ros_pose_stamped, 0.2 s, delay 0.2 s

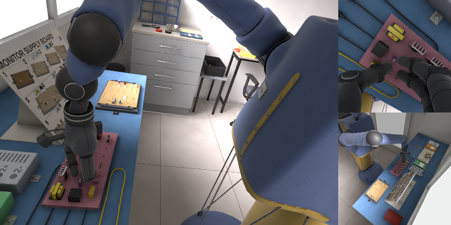R 619 210 61, 1 0 -100, 66 -75 1, 9, tips 0 -16 176, 15 15 178, -15 15 178. Camera 428 577 531, 0 -84 -53, -98 -11 17
pose: {position: {x: 0.6192, y: 0.2096, z: 0.0615}, orientation: {x: 0.935, y: 0.355, z: 0.005, w: 0.004}}
gripper: {position: 0.0088}
thumb: {thumb_x: 0.0000, thumb_y: -0.0164, thumb_z: 0.1762}
index: {index_x: 0.0152, index_y: 0.0150, index_z: 0.1782}
middle: {middle_x: -0.0152, middle_y: 0.0147, middle_z: 0.1781}

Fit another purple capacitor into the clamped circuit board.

pose: {position: {x: 0.6193, y: 0.2090, z: 0.0443}, orientation: {x: 0.935, y: 0.355, z: 0.007, w: 0.004}}
gripper: {position: 0.0089}
thumb: {thumb_x: 0.0000, thumb_y: -0.0161, thumb_z: 0.1762}
index: {index_x: 0.0152, index_y: 0.0152, index_z: 0.1782}
middle: {middle_x: -0.0152, middle_y: 0.0146, middle_z: 0.1779}
